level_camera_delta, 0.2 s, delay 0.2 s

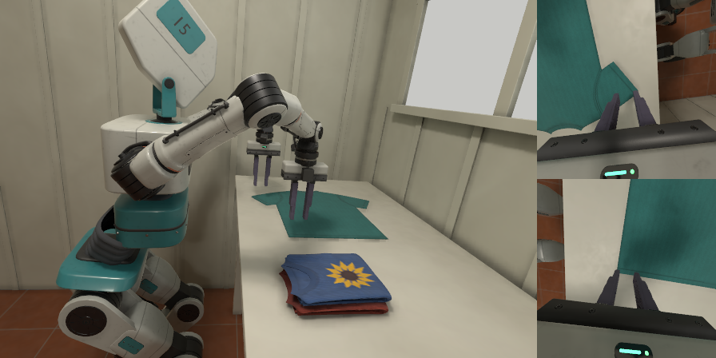R 126 363 836, 0 100 0, 99 0 15, 32. L 1 365 1135, 0 100 0, -99 0 -13, 32. Base. Camera 434, 3 29 96, 100 -9 0

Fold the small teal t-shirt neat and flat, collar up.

R502503498500502500500 L500500500500500500500 B500500500
